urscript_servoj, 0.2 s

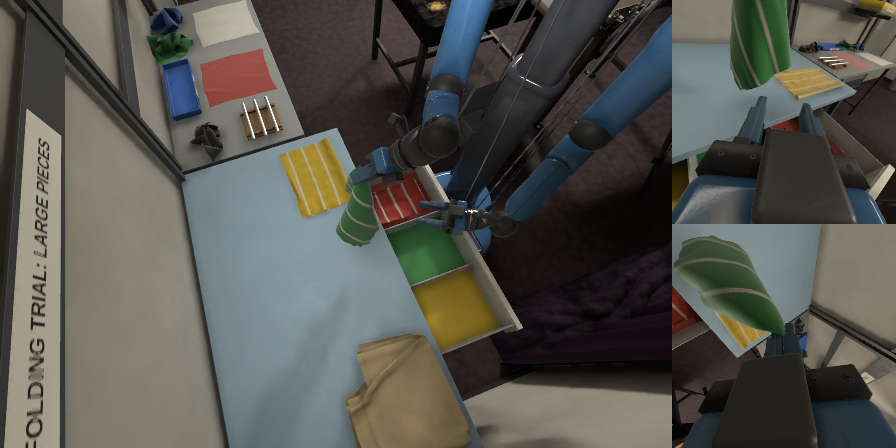R joints -24 25 99 -44 -108 -58, 596 -145 1169, 39 -55 -74, 75 -29 60, 6. L joints -5 -7 76 92 -57 -109, 454 -3 946, 45 -88 -17, -89 -45 0, 48. Torso joints 835. Base. Camera 923 110 1826, -28 -30 -91, -67 74 -4
servoj([-0.4227, 0.4387, 1.7325, -0.7649, -1.8895, -1.0070]) # right
rq_move(238) # right
servoj([-0.0818, -0.1225, 1.3233, 1.6037, -0.9979, -1.9018]) # left
rq_move(125) # left
set_torso([0.835])
set_base([0.000, 0.000, 0.0000])

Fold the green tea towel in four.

rq_move(255) # right
